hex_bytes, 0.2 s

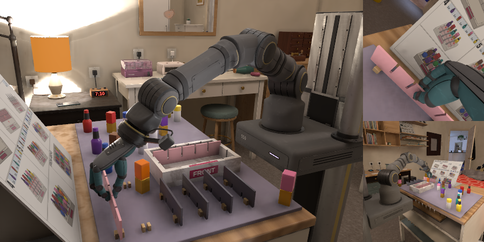R -135 326 506, 0 100 0, -92 0 -39, 0, tips 13 33 104, 18 45 104, 5 45 104. Base. Camera 377, 1 32 95, 100 -2 0

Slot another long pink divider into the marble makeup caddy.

7EC7D96B781480F76FFFF800800800800800800800800800800800800
